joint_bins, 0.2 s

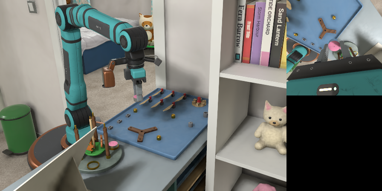R joints 22 4 92 0 84 112, 653 -239 991, 1 1 -100, 72 -69 0, 37. Camera 1266 -1148 1494, -49 76 -42, 85 52 -6

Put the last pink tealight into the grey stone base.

145 132 121 128 131 113 73
